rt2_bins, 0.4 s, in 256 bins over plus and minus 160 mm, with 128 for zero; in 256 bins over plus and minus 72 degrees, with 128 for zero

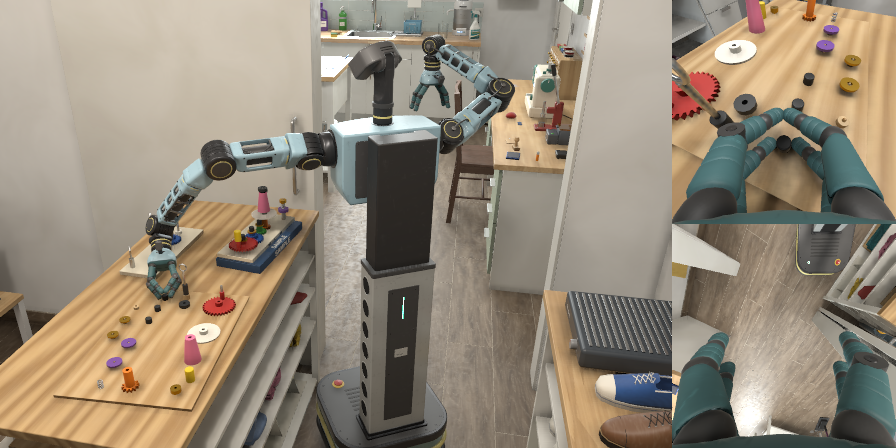R 392 -329 397, 0 0 -100, 0 100 0, 112, tips 19 -66 131, 19 66 131, -19 66 131, -19 -66 131. L -45 715 37, -82 6 -57, 8 100 0, 0, tips 19 6 132, 19 -8 132, -19 -16 131, -19 17 131. Base. Camera -1632 689 979, 86 -27 -43, -31 -95 -1

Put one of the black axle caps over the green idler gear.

0 128 128 128 128 128 128 0 128 128 128 128 128 128 128 128 128 128 128 128 128 128 134 128 128 128 255 128 127 127 128 130 127 128 130 127 128 126 127 128 128 128
